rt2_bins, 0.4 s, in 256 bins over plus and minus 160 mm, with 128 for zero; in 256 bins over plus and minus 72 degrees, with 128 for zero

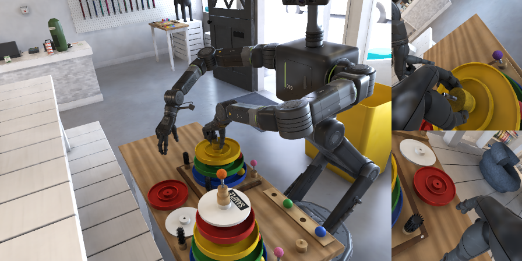R 560 -273 132, 0 0 -100, 81 59 0, 96, tips 15 -11 123, 24 105 125, 6 105 126, -10 40 66, -21 39 60. L 400 -113 170, 0 0 -100, -17 99 0, 37, tips 15 -20 124, 24 -71 126, 6 -72 125, -9 -41 58, -21 -40 53. Base. Camera 890 880 845, -33 -81 -48, -90 42 -10

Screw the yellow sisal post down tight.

0 128 128 128 128 128 128 0 128 128 128 128 128 128 128 128 128 128 128 128 128 128 128 128 128 128 128 128 71 198 128 128 128 128 128 128 128 128 128 128 127 127 128 127 127 128 128 128
